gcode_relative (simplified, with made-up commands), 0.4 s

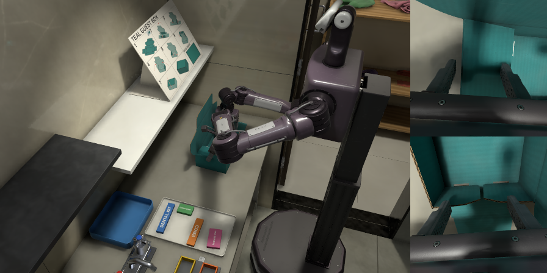R 488 -127 87, 0 -8 -100, 100 3 0, 83. L 495 81 88, 38 -8 -92, -1 -100 8, 66. Base. Camera 52 1225 1276, 29 -69 -66, -93 -37 -2

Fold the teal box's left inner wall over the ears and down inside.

T1 G91 G1 X0.0 Y0.0 Z0.0 A0.0 B0.0 C0.0 S82.6
T2 G91 G1 X-1.3 Y0.5 Z-23.6 A4.2 B0.2 C1.8 S65.7
